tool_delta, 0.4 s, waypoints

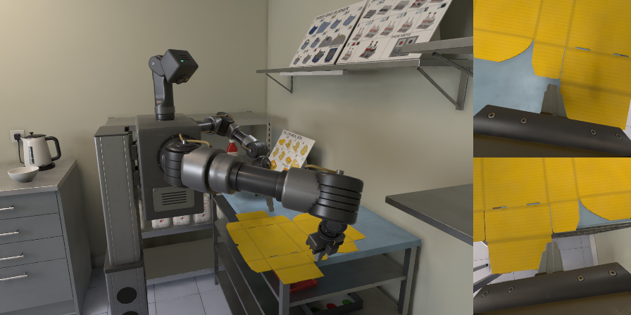R 266 588 943, -8 90 43, 92 -9 38, 0. L 154 600 1370, 20 91 -36, -96 11 -26, 0. Base. Camera 1479, 0 25 97, 100 1 0

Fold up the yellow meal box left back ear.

R575412524499521477501 L494490502478551509500 B500500500
